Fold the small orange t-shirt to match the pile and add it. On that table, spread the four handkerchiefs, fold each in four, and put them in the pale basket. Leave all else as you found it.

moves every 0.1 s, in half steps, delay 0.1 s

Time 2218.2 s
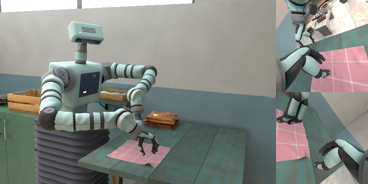C510 R515611517513599504596487526031t513518604i518561605m503561605e416568493 L503607555494599516469483593031t512482605i518439605m503439605e519534638

R506500507500524506500 L548502525497474497500
R506500507500524506500 L549502523497474497500
R506500507500524506500 L549502523497474497500
R507500509500524506500 L547504523497474497500
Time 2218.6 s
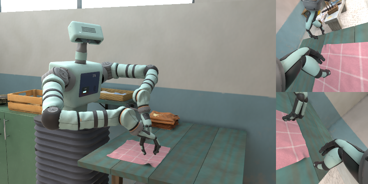C510 R516611518508600502599492507031t513518604i518561605m503561605e419569494 L514608560493599513450486586031t512482605i518439605m503439605e521534643

R507504509502524507500 L547508523497474497500
R507506509501524509500 L546510524496476499500
R509506510499524508500 L547510523496476499500
R509506510500524506500 L548512521497474497500
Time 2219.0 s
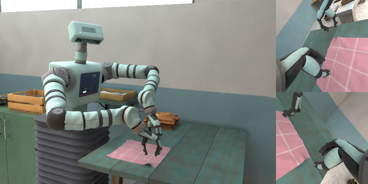C510 R518613519502600502599498488031t513518604i518561605m503561605e425571497 L525610565493599509434488574031t512482605i518439605m503439605e522535647

R509508510500524506500 L547514523499474497500
R509508510500524506500 L547516523499474497500
R509510510500524506500 L546518520497474497500
R509510510500524506500 L544518519497476497500
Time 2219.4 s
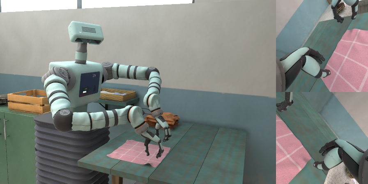C510 R520616521498600503595503470031t513518604i518561605m503561605e430573501 L536614569493600506420490560031t512482605i518439605m503439605e523539649

R507508509500520506500 L537516516497480497500
R505506508499512504500 L525510512499486497500
R502502505499506502500 L512504507
hold
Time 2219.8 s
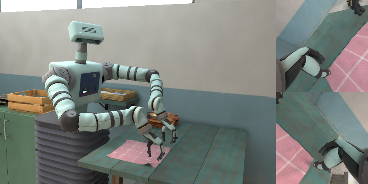C510 R522618522494600503591507458031t513518604i518561605m503561605e434574503 L544618572493600504413492549031t512482605i518439605m503439605e523541650

R497496501
hold
L497498503498498499500
hold
